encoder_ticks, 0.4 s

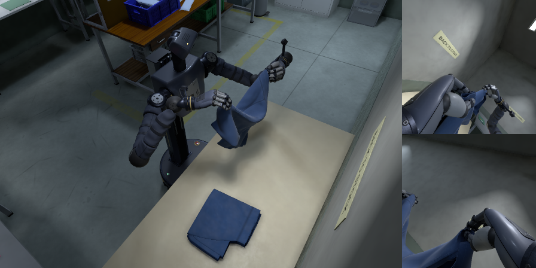R joints 78 63 -27 126 -110 51 -145, 483 -177 1358, 70 48 -53, 44 30 85, 0, tips 17 47 121, 21 60 125, 3 60 125, -12 54 122, -27 57 109. L joints 57 28 -5 95 116 -70 48, 495 134 1328, -47 -88 3, -85 45 -26, 0, tips 19 -44 121, 19 -59 126, 4 -55 125, -13 -50 122, -28 -52 109. Torso joints 667. Base. Camera 931 -851 2147, -43 47 -77, 79 61 -7
2933,2770,1736,3480,793,2625,397,0,17,47,121,21,60,125,3,60,125,-12,54,122,-27,57,109,2696,2362,1991,3128,3366,1250,2589,0,19,-44,121,19,-59,126,4,-55,125,-13,-50,122,-28,-52,109,667,0,0,2048

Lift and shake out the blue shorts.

2878,2779,1733,3533,691,2615,471,0,18,66,110,20,44,119,4,52,121,-12,54,122,-27,57,109,2829,2386,1949,3075,3300,1208,2532,0,19,-66,110,20,-38,118,4,-48,121,-13,-50,122,-28,-52,109,667,0,0,2048
